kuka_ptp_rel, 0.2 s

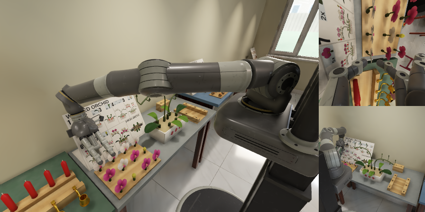R joints -52 87 -53 44 30 108 159, 568 420 105, -37 -1 -93, -93 -2 37, 24, tips 0 -25 176, 30 119 162, 0 23 178, -30 125 157. Torso joints 839. Base. Camera 24 621 642, 56 -67 -48, -76 -65 3

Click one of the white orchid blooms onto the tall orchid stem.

PTP_REL {A1 -0.13, A2 0.26, A3 0.55, A4 0.88, A5 1.12, A6 -1.33, A7 -0.21}
GRIP(16.2)
SET_thumb({thumb_x 0.0, thumb_y 4.0, thumb_z 0.1})
SET_middle({middle_x 0.0, middle_y -4.2, middle_z 0.1})
